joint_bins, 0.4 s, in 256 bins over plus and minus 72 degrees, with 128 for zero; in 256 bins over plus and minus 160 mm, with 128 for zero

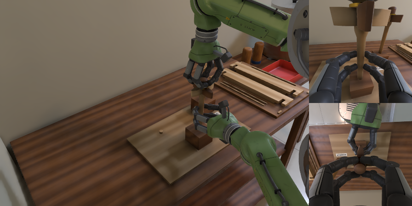R joints -41 15 79 14 53 -138 -6, 463 141 1033, 0 0 -100, -19 98 0, 2, tips 19 -11 130, 18 7 131, -18 7 131, -18 -8 130. L joints -23 -36 4 117 103 28 -24, 458 141 926, 98 0 -21, 0 -100 0, 12, tips 18 14 146, 18 -14 146, -18 -14 146, -18 14 146. Torso joints 753. Base. Camera -97 543 1466, 74 -31 -59, -42 -91 -5

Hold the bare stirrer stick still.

128 129 129 125 127 128 207 1 128 128 128 128 128 128 128 128 128 128 128 128 128 127 129 129 130 128 126 0 128 128 128 128 128 128 128 128 128 128 128 128 125 128 128 128
